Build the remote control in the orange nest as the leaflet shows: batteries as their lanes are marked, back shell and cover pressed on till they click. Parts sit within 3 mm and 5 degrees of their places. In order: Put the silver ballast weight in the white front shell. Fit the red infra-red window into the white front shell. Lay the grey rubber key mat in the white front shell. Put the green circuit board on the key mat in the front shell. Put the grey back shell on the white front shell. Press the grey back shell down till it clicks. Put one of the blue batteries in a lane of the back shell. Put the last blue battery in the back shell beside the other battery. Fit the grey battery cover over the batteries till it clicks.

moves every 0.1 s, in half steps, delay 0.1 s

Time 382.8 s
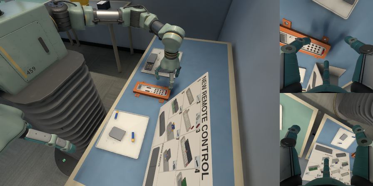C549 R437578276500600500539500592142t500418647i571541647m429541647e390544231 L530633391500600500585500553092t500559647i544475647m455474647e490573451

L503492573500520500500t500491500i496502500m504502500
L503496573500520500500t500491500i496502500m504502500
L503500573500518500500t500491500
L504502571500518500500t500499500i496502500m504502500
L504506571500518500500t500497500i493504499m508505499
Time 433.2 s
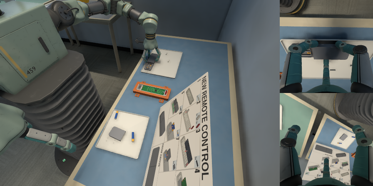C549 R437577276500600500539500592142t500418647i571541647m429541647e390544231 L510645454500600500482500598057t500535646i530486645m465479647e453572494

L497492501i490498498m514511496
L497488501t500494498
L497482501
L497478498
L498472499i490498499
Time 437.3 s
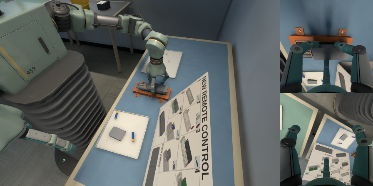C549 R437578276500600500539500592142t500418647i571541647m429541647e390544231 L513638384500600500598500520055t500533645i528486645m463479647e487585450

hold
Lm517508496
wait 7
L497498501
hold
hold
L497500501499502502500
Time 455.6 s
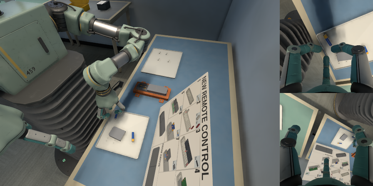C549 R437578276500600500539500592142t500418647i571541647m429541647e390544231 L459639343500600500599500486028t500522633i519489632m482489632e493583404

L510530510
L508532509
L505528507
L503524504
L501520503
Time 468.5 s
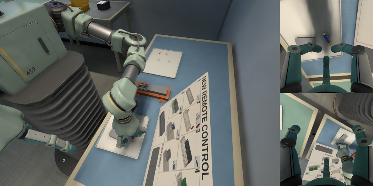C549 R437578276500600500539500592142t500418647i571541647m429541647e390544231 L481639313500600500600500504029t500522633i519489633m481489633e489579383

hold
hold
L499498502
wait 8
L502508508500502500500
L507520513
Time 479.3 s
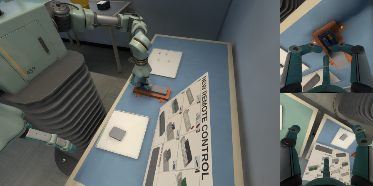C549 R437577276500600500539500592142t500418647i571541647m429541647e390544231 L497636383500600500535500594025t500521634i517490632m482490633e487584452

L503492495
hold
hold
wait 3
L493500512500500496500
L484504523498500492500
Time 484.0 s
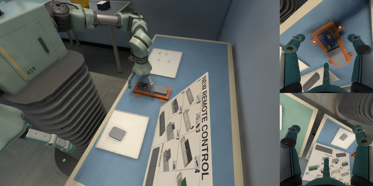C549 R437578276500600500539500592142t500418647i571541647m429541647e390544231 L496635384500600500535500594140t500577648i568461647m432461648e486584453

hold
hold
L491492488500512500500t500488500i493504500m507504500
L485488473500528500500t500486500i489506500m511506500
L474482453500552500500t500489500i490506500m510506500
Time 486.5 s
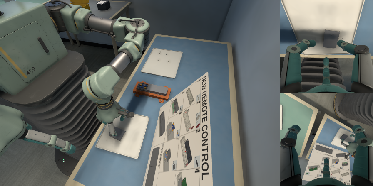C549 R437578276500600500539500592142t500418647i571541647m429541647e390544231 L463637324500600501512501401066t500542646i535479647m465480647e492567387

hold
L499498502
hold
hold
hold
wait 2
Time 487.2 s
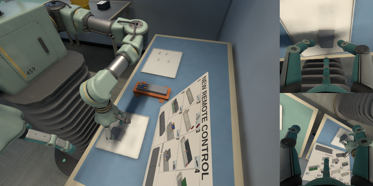C549 R437578276500600500539500592142t500418647i571541647m429541647e390544231 L462637322500600501507501400067t500542646i535479647m465480647e492567385

L500498504
hold
hold
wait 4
L505504498
L509512496
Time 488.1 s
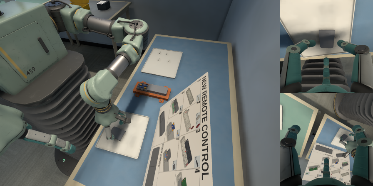C549 R437578276500600500539500592142t500418647i571541647m429541647e390544231 L463638322500600501508501400067t500542646i535479647m465480647e492567385

L512520495e497524501
L509522496e497522501
L506520497e497520501
L502516501
L499514502
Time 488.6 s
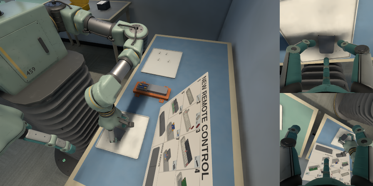C549 R437578276500600500539500592142t500418647i571541647m429541647e390544231 L465643321500600501508501400067t500542646i535479647m465480647e491571385

L499510502
L499506502
L499504502
hold
hold
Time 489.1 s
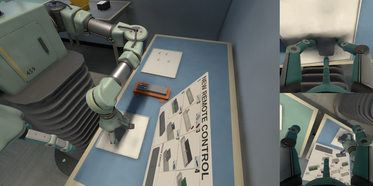C549 R437578276500600500539500592142t500418647i571541647m429541647e390544231 L465645321500600501507501400067t500542646i535479647m465480647e491573385

hold
Lt500492501i493505500m508504500
Lt500489501i490506500m510506500
Lt500489500
Lt500497499i495503499m505503499
Lt500496498i493505497m507504497
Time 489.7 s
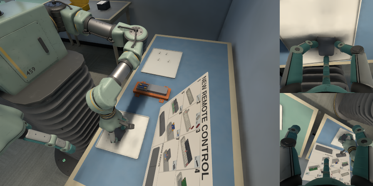C549 R437578276500600500539500592142t500418647i571541647m429541647e390544231 L465645321500600501507501400051t500533647i529483647m471483647e491573385

hold
Lt500493499i492505498m507504498
Lt500494499i492505498m506504499
L499498502t500495499m506504499
L499496502
L499490502
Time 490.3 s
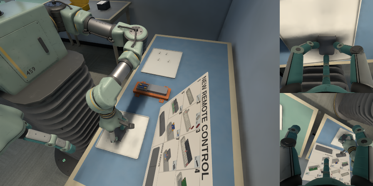C549 R437578276500600500539500592142t500418647i571541647m429541647e390544231 L465644321500600501507501400042t500530646i525485646m477486646e491573385

L499482502
L498474503
L498468503
L498466503
L499466502
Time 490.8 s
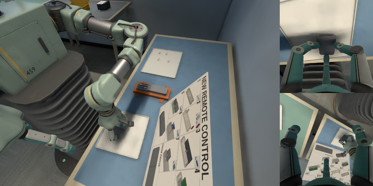C549 R437578276500600500539500592142t500418647i571541647m429541647e390544231 L465639321500600500507500400042t500530646i525485646m476487646e491569385

L499470502
L499474502
L499482502
hold
L499494502
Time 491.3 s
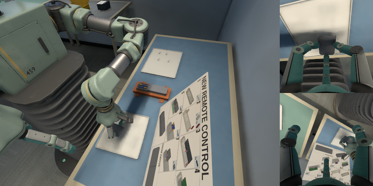C549 R437578276500600500539500592142t500418647i571541647m429541647e390544231 L465635321500600501507501400042t500530646i525485646m476487646e492566385

hold
hold
L498498503
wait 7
L506488517
L515478538
L530466572498498499500
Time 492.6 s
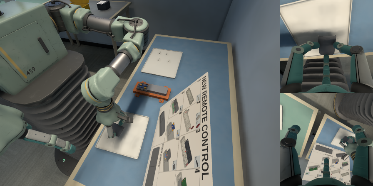C549 R437578276500600500539500592142t500418647i571541647m429541647e390544231 L466634323500600501507501400042t500530646i525485646m476487646e493564388

L540462601498496499500
L549466624500494500500
L553474633
L558486638502494501500
L558494638500494500500
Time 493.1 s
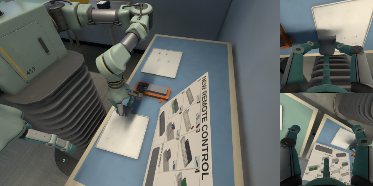C549 R437578276500600500539500592142t500418647i571541647m429541647e390544231 L476627347500600500510500401042t500530646i525485646m476487646e498558417

L558506638500494500500
L554516636500494500500
L553528631
L548534619500496500500
L536534594
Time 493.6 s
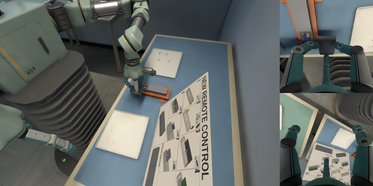C549 R437578276500600500539500592142t500418647i571541647m429541647e390544231 L490630378500600499515499401042t500530646i525485646m476487646e492559450

L525528565502498501500
L514516533
hold
L499498502501498498500
hold
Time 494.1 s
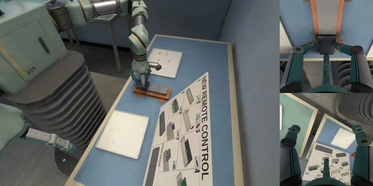C549 R437578276500600500539500592142t500418647i571541647m429541647e390544231 L495635389499600500516500401042t500530646i525485646m476487646e488561457

hold
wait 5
L498498499
hold
L498498499
hold
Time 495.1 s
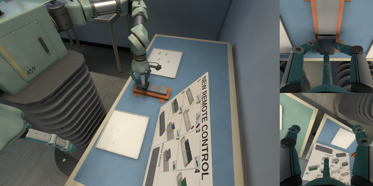C549 R437578276500600500539500592142t500418647i571541647m429541647e390544231 L494635389500600500517500401042t500530646i525485646m476487646e489561457

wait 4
L497498501
L497500501499500502500
L497504501
L497504501
L497506501
L497506501
L497506501
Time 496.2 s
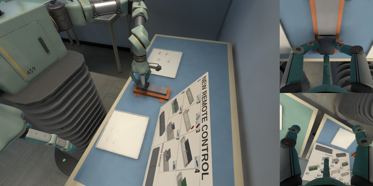C549 R437578276500600500539500592142t500418647i571541647m429541647e390544231 L494637389499600500517500401042t500530646i525485646m476487646e489562457

L498506499
L498504499
L499504502
hold
L499500502
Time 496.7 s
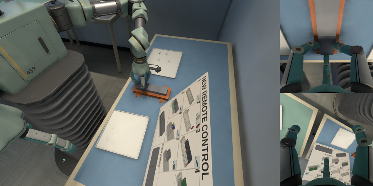C549 R437578276500600500539500592142t500418647i571541647m429541647e390544231 L494638389499600500517500401042t500530646i525485646m476487646e489562457

hold
hold
hold
L497500501
L497504501
L497508501
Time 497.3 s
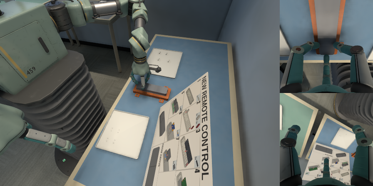C549 R437577276500600500539500592142t500418647i571541647m429541647e390544231 L494639389499600500517500401042t500530646i525485646m476487646e489562457

L497512501
L497516501
L499520502
L499520502
L499522502
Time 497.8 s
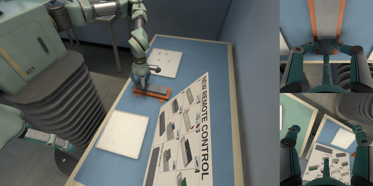C549 R436577276500600500539500592142t500418647i571541647m429541647e390544231 L494639388499600500517500401042t500530646i525484646m476486645e489563457

L499526502
L498528503
L498528503
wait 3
L498518503
L498510503
L498502503
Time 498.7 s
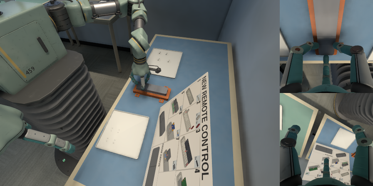C549 R436578276500600500539500592142t500418647i571541647m429541647e390544231 L494639388499600500517500401042t500529645i525483646m476485645e489563456

L498496503m505504499
L498496503t500499500i496504499m502502500
Lt500503500i502500500m497498500
Lt500506501i506498501m493496501
Lt500506501i507497501m492495501
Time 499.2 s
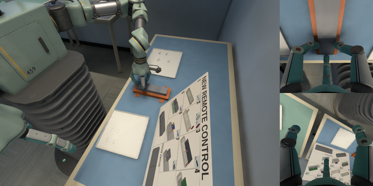C549 R437577276500600500539500592142t500418647i571541647m429541647e390544231 L494639389499600500517500401046t500532646i527484646m474485646e489563457

Lt500505501
Lt500502500i502499500
hold
L497496501
L497494501
L498488499
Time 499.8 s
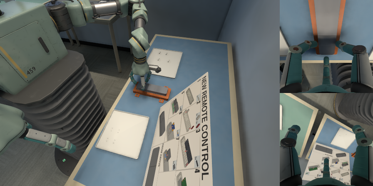C549 R437577276500600500539500592142t500418647i571541647m429541647e390544231 L494639389499600500517500401057t500537647i531482647m469482646e489563457

L498482499
L497474501
L494466503
L488464505
L484468507
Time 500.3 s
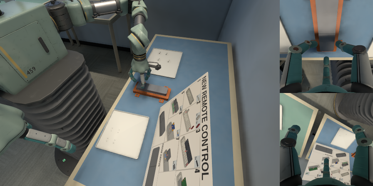C549 R437578276500600500539500592142t500418647i571541647m429541647e390544231 L493633389499600500517500401057t500537647i531482647m469482646e488560458

L483474506
L488482505
hold
hold
hold
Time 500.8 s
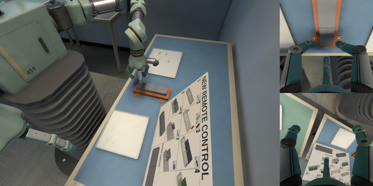C549 R437578276500600500539500592142t500418647i571541647m429541647e390544231 L491630390499600500517500401057t500537647i531482647m469482646e488558459

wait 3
L497476501t500507500i507496500m494496500
L497452501
L500436500m495497500
L497434501
L497436501
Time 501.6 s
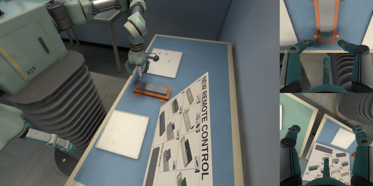C549 R437577276500600500539500592142t500418647i571541647m429541647e390544231 L491620390499600500517500401071t500543647i537478647m463478646e487553460

L497438501
L499458502
L499480502
hold
hold
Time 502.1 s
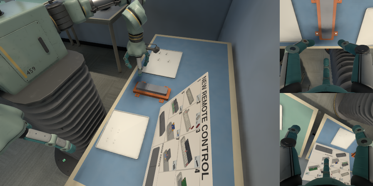C549 R437578276500600500539500592142t500418647i571541647m429541647e390544231 L491612390499600500517500401071t500543647i538478647m463478646e487549460

hold
hold
hold
hold
hold
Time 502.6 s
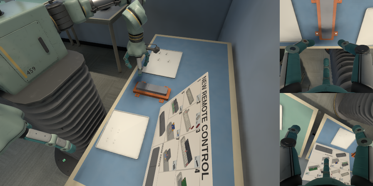C549 R437578276500600500539500592142t500418647i571541647m429541647e390544231 L491612390499600500517500401071t500543647i538478647m463478646e487549460

hold
hold
hold
hold
hold
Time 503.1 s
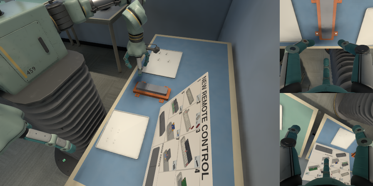C549 R437578276500600500539500592142t500418647i571541647m429541647e390544231 L491612390499600500517500401071t500543647i538478647m463478646e487549460

done
